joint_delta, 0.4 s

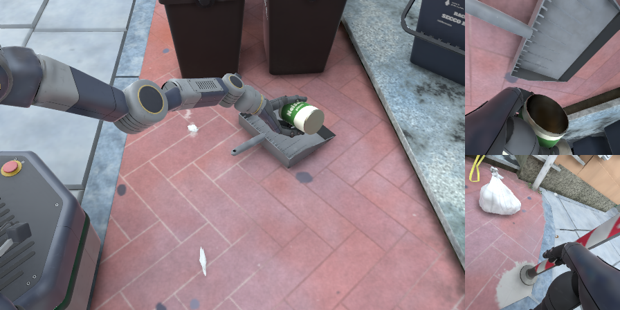R joints -39 13 -18 110 -27 -100 47, 359 40 310, 0 0 -100, 100 0 0, 96, tips 15 -12 123, 21 106 124, 4 106 125, -13 107 122, -28 104 102. L joints 76 52 59 14 19 -35 102, 256 864 184, 54 84 1, -18 11 98, 58, tips 16 -9 124, 21 -81 125, 4 -83 125, -12 -85 122, -27 -88 109. Torso joints 13. Camera 716 152 1040, -45 43 -79, 70 71 -1

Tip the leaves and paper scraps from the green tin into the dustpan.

L498493532517542477500485t500489499i500504500m500502500r500504500l500501500
